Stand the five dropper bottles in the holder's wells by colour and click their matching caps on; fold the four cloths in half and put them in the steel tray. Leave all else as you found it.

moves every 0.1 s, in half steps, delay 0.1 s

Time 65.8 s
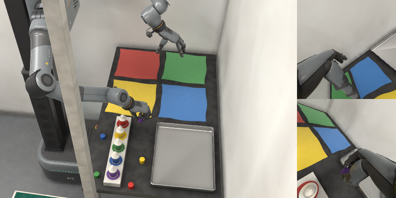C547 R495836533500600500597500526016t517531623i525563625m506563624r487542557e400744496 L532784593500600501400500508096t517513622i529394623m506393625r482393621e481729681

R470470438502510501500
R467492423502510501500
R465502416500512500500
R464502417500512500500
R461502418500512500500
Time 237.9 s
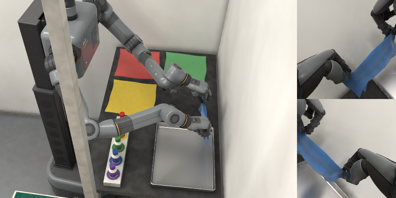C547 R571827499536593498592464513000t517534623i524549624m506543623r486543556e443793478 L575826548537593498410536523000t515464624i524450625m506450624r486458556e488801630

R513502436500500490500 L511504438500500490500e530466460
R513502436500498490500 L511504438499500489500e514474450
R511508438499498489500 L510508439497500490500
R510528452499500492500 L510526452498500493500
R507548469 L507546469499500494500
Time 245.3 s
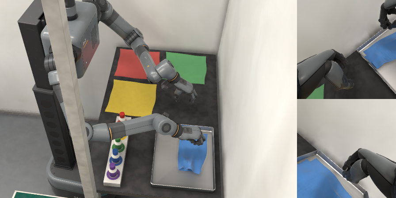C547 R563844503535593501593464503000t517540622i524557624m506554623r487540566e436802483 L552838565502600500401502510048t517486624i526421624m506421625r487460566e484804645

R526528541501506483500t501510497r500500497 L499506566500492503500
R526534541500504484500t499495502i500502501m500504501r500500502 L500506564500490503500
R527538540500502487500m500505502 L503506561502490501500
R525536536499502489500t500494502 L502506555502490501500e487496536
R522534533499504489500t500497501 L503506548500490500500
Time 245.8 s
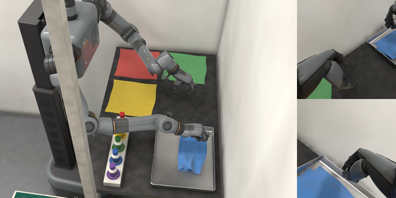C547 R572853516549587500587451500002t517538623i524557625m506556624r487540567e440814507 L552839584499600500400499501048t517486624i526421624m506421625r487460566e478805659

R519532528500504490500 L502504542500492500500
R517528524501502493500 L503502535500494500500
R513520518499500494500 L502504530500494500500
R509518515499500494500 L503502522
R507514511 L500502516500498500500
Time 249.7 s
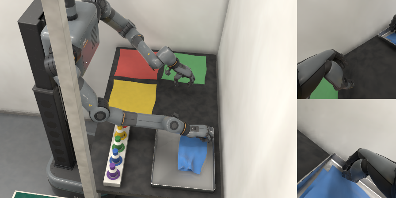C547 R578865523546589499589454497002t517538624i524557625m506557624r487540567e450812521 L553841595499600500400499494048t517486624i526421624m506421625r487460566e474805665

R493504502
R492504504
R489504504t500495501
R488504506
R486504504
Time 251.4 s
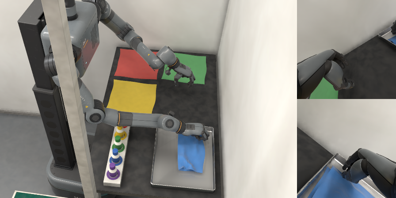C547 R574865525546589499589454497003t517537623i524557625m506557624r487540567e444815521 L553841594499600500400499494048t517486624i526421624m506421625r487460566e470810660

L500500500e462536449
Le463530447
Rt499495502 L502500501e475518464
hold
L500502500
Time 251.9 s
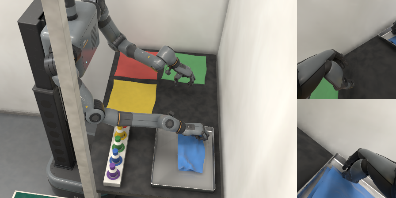C547 R574865525546589499589454497003t517537624i524557625m506557624r487540567e444815521 L553841595499600500400499494048t517486624i526421624m506421625r487460566e462816650

hold
hold
R498500499t500493501i500501500m500502500 L501502506
R498492499t500486500i501507500m500507500 L503502512500498500500
R498482499t500479499i501512500m500513500 L503504522
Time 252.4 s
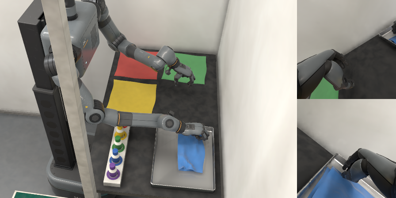C547 R573864525546589499589454497010t517532624i525559625m506559624r487540567e444815520 L553841596499600500400499493048t517486624i526421624m506421625r487460566e462816650

R498472499t500475498i501514500m500516500 L503506531498498499500
R497462498t500486499i501514500m500514500 L503508541500496497500
R494458495500498503500t500497500e495494452 L505510548501496498500
R489458488499496507500t500504500e497486433 L506514553500496500500
R484462482500496513500e497478426 L505518558500494500500
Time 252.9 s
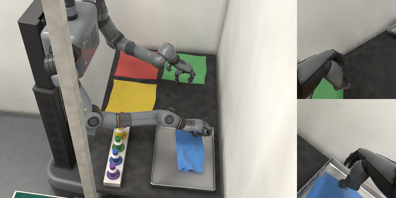C547 R572854524543590499590457499046t517514623i526576625m506577624r487540567e442813509 L554844608500600500400500490048t517486624i526421624m506421625r487460566e458816656

R480466477500494516500 L505520561500494500500
R476470473499492517500 L505522561500494500500
R472472470499492520500 L505522561
R472470470499492520500 L505520561501494498500
R472472470499492520500 L506520556501494498500
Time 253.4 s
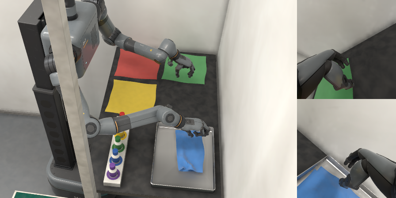C547 R564846516528596501596472505045t517516623i526577625m506577624r487540567e441805491 L556850624500600500401500485048t517486624i526421624m506421625r487460566e453815663

R474474472501492518500 L504524552500494500500
R475474477499494517500 L504530544
R474480484499496514500 L503536531500498500500
R476484491500498513500 L502538517
R479488494500500510500 L501534506
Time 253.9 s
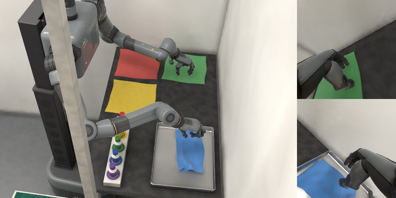C547 R557841511513599501599487510045t517516623i526577625m506577624r487540567e440798481 L557858635500600500402500482048t517486624i526421624m506421625r487460566e450815666

R485492496499500507500 L500530500e499500502
R488496496499500507500 L498526499
R491494498 L500518500
R493496499 L500512500
R496498499499500502500
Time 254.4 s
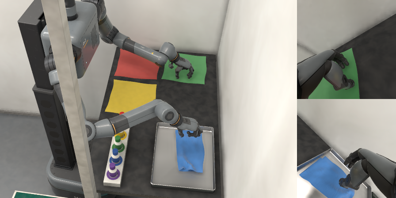C547 R553839510509600501599491510045t517516623i526577625m506577624r487540567e439797480 L557865635500600500402500482048t517486624i526421624m506421625r487460566e450815665

hold
L500500500
hold
hold
L500502500
hold
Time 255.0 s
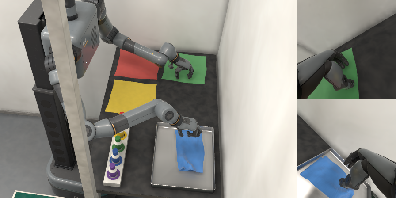C547 R553839510508600501599492510045t517516623i526577625m506577624r487540567e440797479 L557865635500600500402500482048t517486624i526421624m506421625r487460566e450815665

L500502500
L500504500
hold
L500504500
L500504500
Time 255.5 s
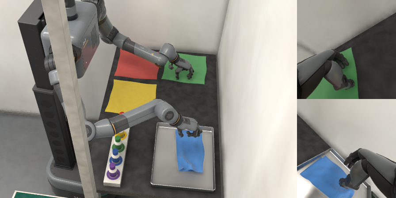C547 R553839510508600501599492510045t517516623i526577625m506577624r487540567e440797479 L557866635500600500402500482048t517486624i526421624m506421625r487460566e450815665

L498504499
L499502494
L497504488
L497504478
R500500500 L498504470
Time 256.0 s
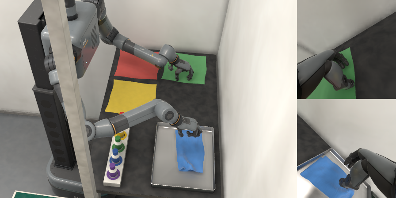C547 R553839510508600501599492510045t517516623i526577625m506577624r487540567e440797479 L557867632500600500402500482048t516485624i526421624m506421625r487460566e450816664

L497504459
L496504451
L495504442
L494504434t502500499
L493504428
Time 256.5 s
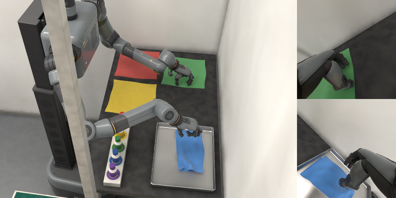C547 R553839510508600501599492510045t517516623i526577625m506577624r487540567e440797480 L556867619500600500402500482048t516485624i526421624m506421624r487460566e452818657

L492504427
L492504427t501501500
L495504427
L493504425
L492504427i500500501
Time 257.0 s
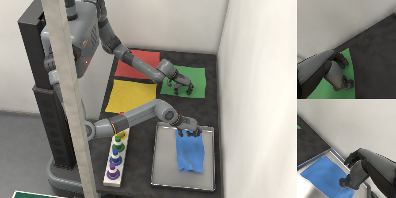C547 R553839510508600501599492510045t517516623i526577625m506577624r487540567e440797480 L554867600500600500402500482048t517486623i526421624m506421624r487460566e455819646

L493504428
L493504428t501501501
L492504433
L494504437499500502500t500500501
L495504442t499499500
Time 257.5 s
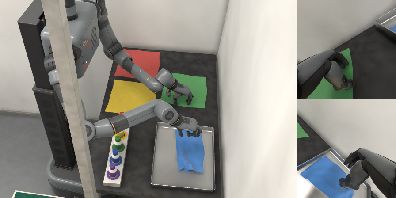C547 R553839510508600501599492510045t517516623i526577625m506577624r487540567e440797480 L553867582501600500402501481049t517486624i527420625m506421625r487460566e458819635

L496504451i500502499
L495504458
L496504461
L497504469
L496502473
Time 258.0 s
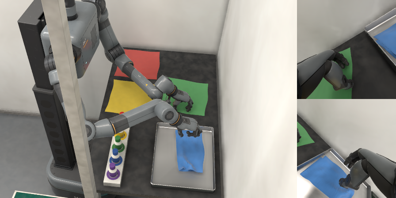C547 R553839510508600501599492510045t517516623i526577625m506577624r487540567e440797479 L552867572500600500402500481047t516485624i526422624m506421624r487460566e460818629

L498504480t502501500
L498504486
Li500499500
hold
Lt499500500
hold
L500502497t499498500i500501500m500502500
L500496497t500496500
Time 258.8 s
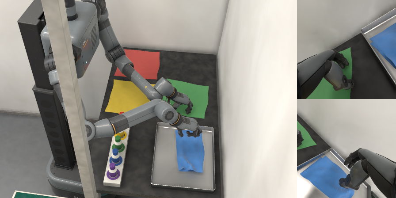C547 R553839510508600501599492510045t517516623i526577625m506577624r487540567e440797479 L551867569500600500402500481048t517485624i526422624m506421624r487460566e461817626

L500488497t500498500e510498510
L500476500t500496500i500502500m500502500e518496522
R500500503 L500466503t500501500i500501500m500501500e521494525
R500502510 L503460510500502500500t500501500e522494530
R499502520 L505458522500506500500m500499500e522494540
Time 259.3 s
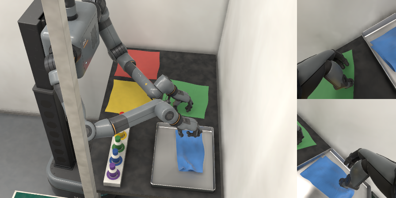C547 R553839511508600501599492510045t517516623i526577625m506577624r487540567e440797480 L551860569500600500402500482043t517483624i526423624m506424624r487460566e465816631

R500506541500502503500 L510468542500516500500e510496554
R501510560501506506500 L515482561499524502500e500498564
R501510570499506504500 L517492572499526502500e495498567
R498512573499506504500 L517494575500526500500e494494569
R499512571501506506500 L518492573500526500500
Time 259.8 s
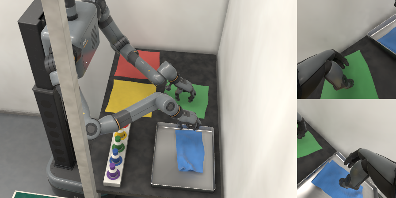C547 R553842527504600500600496506045t517516623i526577625m506577624r487540567e445801488 L556854585500600500400500502044t517484624i526423624m506423624r487460566e466815649

R501512570501504506500e528510535 L518492573500526500500
R499512571499504504500e527508537 L518494571500526500500
R501514572499506504500e525510543 L518496568500526500500
R501516575500506503500e522510546 L515496561500520500500
R501520572 L513498554500514500500
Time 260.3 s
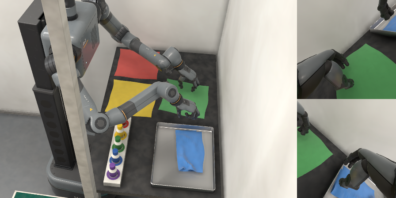C547 R553846547500600500600500500045t517516623i526577625m506577624r487540567e452804499 L561853604500600500403500526044t517484624i526423624m506423624r487460566e465810665

R502520568500502500500 L511500544500510500500
R501520562500504500500 L508502537500508500500
R502516558 L508502532500508500500
R502514552501502498500 L508502529500506500500
R501514544 L508502525500506500500
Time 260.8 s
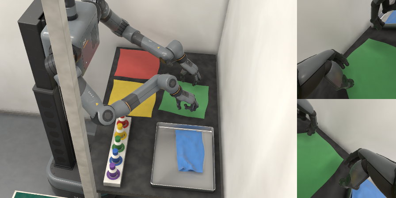C547 R554850564500600500600500498045t517516623i526577625m506577624r487540567e456806511 L563853614500600500406500534044t517484624i526423624m506423624r487460566e465806672

R501512537500502500500 L505502522
R501510531e513494516 L505500517500504500500
R500508526e513490506 L503500512500504500500
R500504516e512490502 L503500510
R501504511e508492499 L502500507500502500500
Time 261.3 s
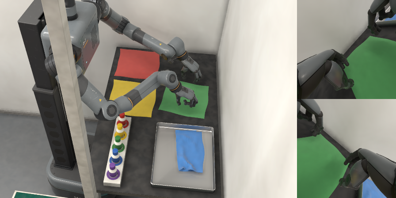C547 R554853571500600500600500497045t517516623i526577625m506577624r487540567e459805515 L565853619500600500407500537044t517484624i526423624m506423624r487460566e465805674

R501502506e507496498
hold
hold
hold
R498506499 L497506500
R500514500 L497512500
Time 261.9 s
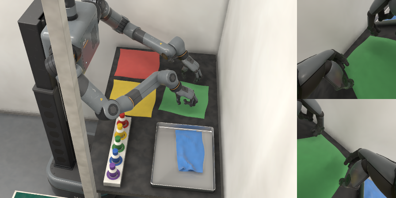C547 R555853572500600500600500497045t517516623i526577625m506577624r487540567e461804515 L565853619500600500407500538044t517484624i526423624m506423624r487460566e465804675

R499522502 L497520500
R497528500 L499526502
R498530499 L499530502500498500500
R500530500500502500500 L497530500
R499526502 L497526500
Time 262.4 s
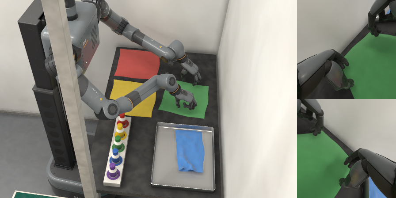C547 R554861572500600500600500497045t517516623i526577625m506577624r487540567e459805517 L564861620500600500407500537044t517484624i526423624m506423624r487460566e464806673

R497522500 L500520500
R500516500 L500514500
R501510498 L500510500
R500504500
hold
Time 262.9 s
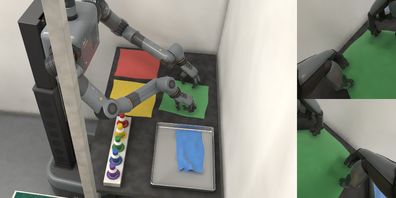C547 R554865572500600500600500496045t517516623i526577625m506577624r487540567e459806518 L564865620500600500407500537044t517484624i526423624m506423624r487460566e463807672

R500500500
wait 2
R500502500 L500502500
R500506500 L500506500
R500508500 L498506499
R498506499 L498506499
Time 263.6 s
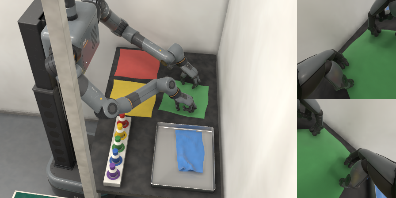C547 R554866572500600500600500496045t517516623i526577625m506577624r487540567e459806518 L564866620500600500407500537044t517484624i526423624m506423624r487460566e463807672

R497506500 L500506500
R500506500 L500506500
R500506500 L500506500
R500508500 L500508500
hold
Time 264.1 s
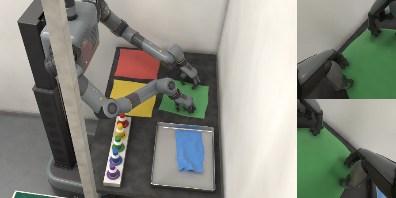C547 R554867572500600500600500496045t516516623i526577625m506577624r487540567e459806518 L564866620501600500407501537044t516484624i526423624m506423624r487460566e463807671

Rt500501501
L500510500t501499500
Lm500500501
Rt501501500
hold
Rt501504500i500497500m500498500 Lt500497500i500502500m500502500
Rt501505500i500495500m500495500 Lt500495500i500504500m500505500
L497510500500500503500i500504500
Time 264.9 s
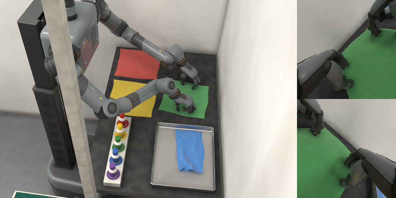C547 R554867573500600500600500496043t516516624i526576625m506576624r487540567e459806519 L564866620501600500407501537044t517484624i526424624m506423625r487460566e463807671

Rt501506500i500495500m500495500 Li500504500m500505500
Ri500495500m500495500 L500510500t500495500i500504500m500501500
R501508498t501501500i500495500m500495500 Lt500495500i500504500
Ri500495500m500495500 Li500504500
Ri500495500m500495500 Lt500494500i500504501
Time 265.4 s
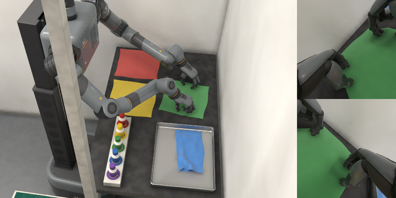C547 R554867573500600500600500496034t516517624i525567625m506569625r487540567e459806519 L564866620500600500407500537037t516481624i526431624m506424625r487460566e464807671

Ri500495500m500495500 Lt500493500i500504501
Ri500495500m500495500 Lt500498500i500505500
Ri500495500m500494500 Li499507499
Ri499495500m500499500 Li499508499
R498510499i499494500m500499499 Lm500499500
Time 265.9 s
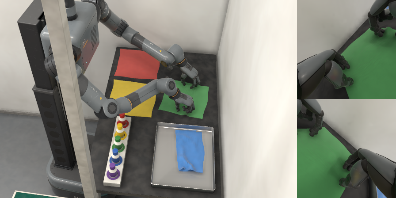C547 R554867573500600500600500497030t516516624i525560625m506565625r487540567e459806519 L565866620500600500407500537032t516480624i525437625m506425625r487460566e464807671

Ri499494500 Li499506500
Ri499494500 Li500505500
Ri499493500 Li500505500
Ri499492499 Li499507499
Rt501509499i500495498m500498499 L496510502t501492499i500504499m500502500
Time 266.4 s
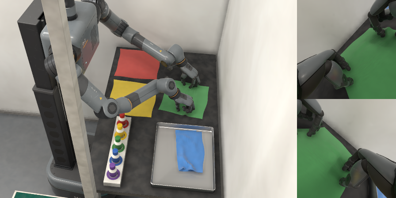C547 R554867573500600500600500496027t516516624i524554626m506565624r487540567e459806519 L565866620500600500407500537030t516480624i524443626m506424625r487460566e464807671

R498508499t502520497i499490496m500493498r500500498 Lt502481496i499509496m500508498r500500498
R500508497500500500500t503530493i499489495m500488496r500500497 Lt503472492i499514494m500513496r500500497
Rt504532491i499490495m500487495 Lt503474491i499515494m500513496
Rt503525492i499493496m500489496r500500497 L500508503r500500497
Rm500492498r500500497 Lt502486495i499512496m500505499r500500497
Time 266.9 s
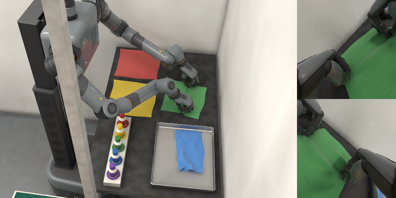C547 R554867573500600500600500497000t516534621i523542622m506553620r487540564e459806518 L564867620500600500407500537000t517457619i524451623m506439621r487460563e464808671

R500508497t504521493m500494499r500500497 L500508503i499512496m500503500
Rt504519493i499490495m500495499r500500497 Lt503487495i499513495m500503500r500500497
R501508498t504519493m500494498r500500497 Lt504485494i499514494m500504499
Rt504519493 Li499515494r500499497
Rr500501498 Lt504484494m500503500
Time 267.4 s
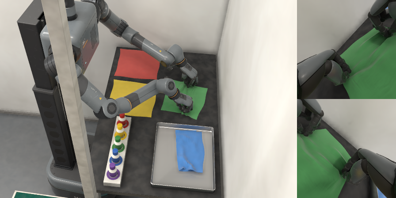C547 R554867573500600500600500497000t516537621i523545623m506549621r487540559e459806518 L564867620500600500407500537000t515457620i524452624m506443620r487459559e464807671

Rt504520492r500501498 Lm500503500r500499498
Rm500494497 L502510501t505482493m500503500r500499499
Rr500501499 Lr500499499
Lt505481492m500503499r500499499
Rr500501499
Rr500501499 Lm500503499
Lm500503499
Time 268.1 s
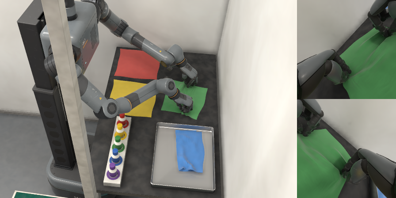C547 R554867573500600500600500497000t516538621i523546623m506549621r486542556e459806518 L564867620500600500407500537000t513457620i523453624m506446621r486457556e464807671

hold
Lt506482492
R501508498 L500506503
R501504498 L500504503
L502502501
hold
R500500500 L500500500
hold
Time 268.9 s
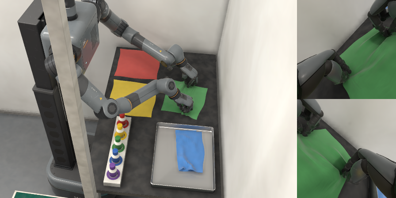C547 R554867573500600500600500496000t516539621i523546623m506548621r486543556e459806518 L564867620500600500407500537000t513456620i523453624m506446621r486457556e464807671

Rt504519492
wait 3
R500498500 L500498500
R500494500 L500492500
R500488500 L500488500
R500484500 L500484500
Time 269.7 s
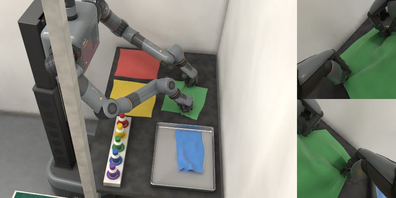C547 R554866573500600500600500496000t515539621i523546623m506546620r486543556e459806518 L564866620499600500407499537000t513456620i523453624m506446621r486457556e464807672

R500482500 L500482500
R500480500 L500480500t506484494i499508496m500502500r500499499
R500480500 L500480500t504492497i500503498m500498501r500499498
R501482498 L500482500t503500500i500499499m500495502r500499498
R501484498 L500486500t502505501i500498500m500493502r500500499
